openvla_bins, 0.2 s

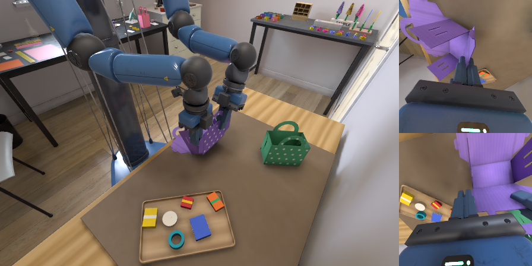R -11 22 591, -2 72 69, 62 -54 57, 4. L 72 -29 642, -24 85 46, 76 46 -45, 6. Base. Camera 552, 2 -72 -69

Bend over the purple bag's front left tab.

132 130 126 128 91 93 19 128 128 128 128 128 128 16 128 128 128
